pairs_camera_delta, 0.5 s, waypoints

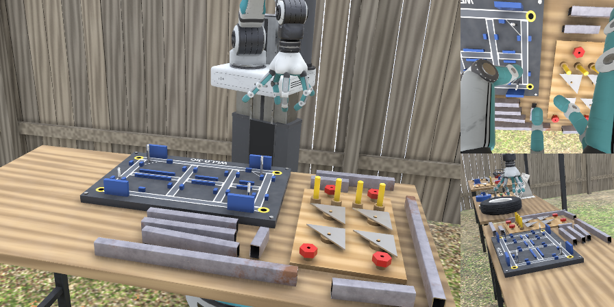R 161 -144 1312, -2 93 36, 42 33 -84, 58, tips 0 -45 147, 113 -37 129, 20 27 147, -20 27 147, -113 -37 129. Base. Camera 597, 2 -94 -35

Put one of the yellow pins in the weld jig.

position x=+70 y=+30 z=-21 rotation rx=-0.4 ry=+10.7 rz=+3.9 grip=-30 thumb thumb_x=+0 thumb_y=+22 thumb_z=-6 index index_x=-2 index_y=+1 index_z=+2 middle middle_x=-10 middle_y=-14 middle_z=-6 ring ring_x=+10 ring_y=-14 ring_z=-6 little little_x=+2 little_y=+1 little_z=+2
